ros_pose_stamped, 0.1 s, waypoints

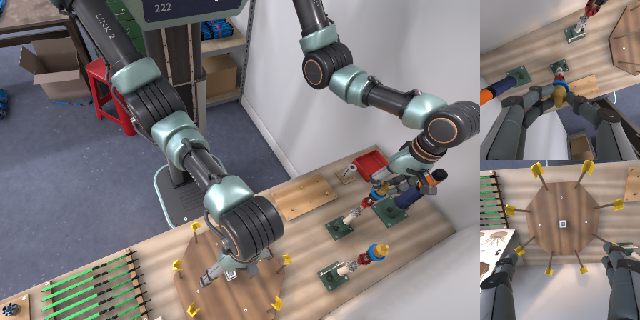R 611 -110 1038, 0 0 -100, 0 100 0, 126, tips 0 -75 146, 12 74 147, -12 74 147. L 605 302 1075, 0 0 -100, -41 -91 0, 15, tips 0 16 146, 12 -16 147, -12 -15 147. Base. Camera 709 -212 1633, -47 32 -82, 44 89 9
right_pose: {position: {x: 0.6109, y: -0.1097, z: 1.0381}, orientation: {x: -0.001, y: -1.000, z: 0.000, w: 0.001}}
right_gripper: {position: 0.1261}
right_thumb: {thumb_x: 0.0000, thumb_y: -0.0749, thumb_z: 0.1456}
right_index: {index_x: 0.0115, index_y: 0.0736, index_z: 0.1467}
right_middle: {middle_x: -0.0115, middle_y: 0.0736, middle_z: 0.1467}
left_pose: {position: {x: 0.6051, y: 0.3017, z: 1.0750}, orientation: {x: -0.978, y: 0.210, z: 0.002, w: 0.001}}
left_gripper: {position: 0.0148}
left_thumb: {thumb_x: 0.0000, thumb_y: 0.0164, thumb_z: 0.1455}
left_index: {index_x: 0.0115, index_y: -0.0162, index_z: 0.1469}
left_middle: {middle_x: -0.0115, middle_y: -0.0149, middle_z: 0.1466}
base: {forward: 0.0000, left: 0.0000, turn_left: 0.000}

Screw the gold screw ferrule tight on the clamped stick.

right_pose: {position: {x: 0.6108, y: -0.1101, z: 1.0381}, orientation: {x: -0.001, y: -1.000, z: 0.000, w: 0.001}}
left_pose: {position: {x: 0.6053, y: 0.3028, z: 1.0758}, orientation: {x: -0.845, y: 0.535, z: 0.002, w: 0.001}}
left_gripper: {position: 0.0001}
left_thumb: {thumb_x: 0.0000, thumb_y: 0.0035, thumb_z: 0.1407}
left_index: {index_x: 0.0115, index_y: -0.0071, index_z: 0.1438}
left_middle: {middle_x: -0.0115, middle_y: -0.0079, middle_z: 0.1437}
base: {forward: 0.0003, left: 0.0002, turn_left: 0.000}
